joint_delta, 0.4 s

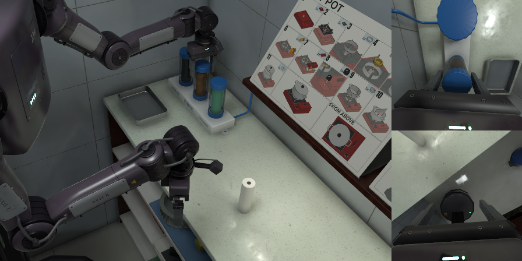R joints 8 -4 -27 98 -1 -107 28, 443 -29 175, 0 0 -100, 0 -100 0, 110. L joints 33 25 35 53 -21 -93 -85, 515 581 162, 0 1 -100, -90 -43 0, 68. Torso joints 891. Base. Camera 437 -746 1082, 4 74 -67, 100 -1 5

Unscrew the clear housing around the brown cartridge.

L512522512466342514326460
